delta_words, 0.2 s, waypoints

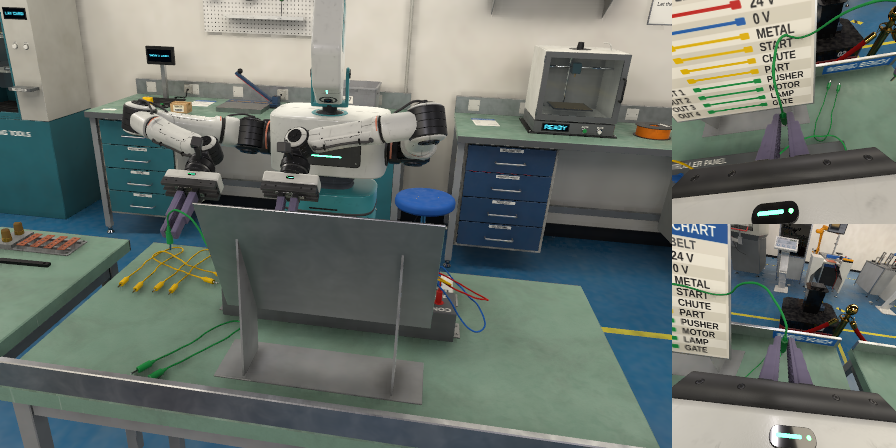R -342 480 1068, -15 44 -89, -99 0 17, 13. L -111 510 1082, -13 68 -72, -98 -1 17, 12. Base. Camera 725, 1 39 92, 100 -3 0

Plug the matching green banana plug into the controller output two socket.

R up 2 away 2 tipaway 0 close 12 L up 2 away 2 tipaway 0 close 12 B461500500
